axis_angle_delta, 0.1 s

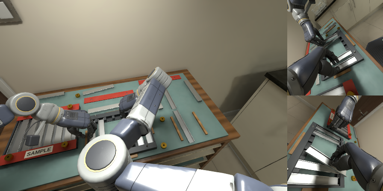R 472 27 941, 1 -1 -100, 9 100 -1, 0, tips 15 40 124, 24 53 125, 7 53 126, -10 43 56, -22 42 51. L 401 201 944, 0 -1 -100, -20 98 -1, 9, tips 15 -35 125, 24 -59 125, 7 -59 125, -10 -40 66, -21 -39 59. Base. Camera 113 -4 1456, 69 -6 -72, -8 -100 0

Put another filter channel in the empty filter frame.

right position: -1.2 1.7 -0.3; rotation: 0.02 0.04 1.00 11.6; gripper: 0.0; thumb: 0.0 0.9 -0.3; index: -0.1 -0.4 -0.2; middle: -0.1 -0.5 -0.2; ring: 0.0 0.0 0.0; little: 0.0 0.0 0.0
left gripper: 1.0; thumb: 0.0 0.0 0.0; index: 0.0 0.0 0.0; middle: 0.0 0.0 0.0; ring: 0.0 0.0 0.0; little: 0.1 0.0 -0.1
base: 0.0 0.0 0.0
